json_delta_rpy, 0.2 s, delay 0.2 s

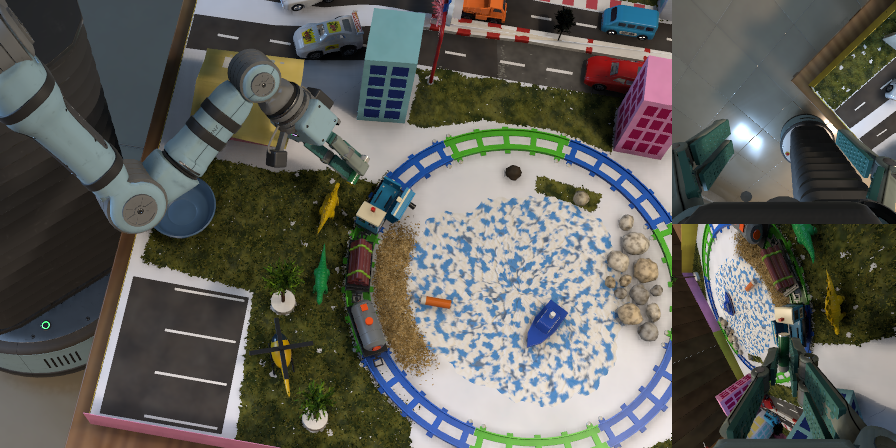R 430 -476 126, 40 -54 -74, -20 73 -65, 13. L 553 212 219, 0 0 -100, 0 -100 0, 120. Camera -81 -1031 1653, 26 29 -92, 81 -58 4

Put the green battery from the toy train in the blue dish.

{"right": {"position": {"x": -48.6, "y": 22.1, "z": -10.0}, "rotation": {"roll": -0.7, "pitch": 0.9, "yaw": -3.0}, "grip": 0.00}, "left": {"position": {"x": 0.0, "y": -0.1, "z": 0.0}}}
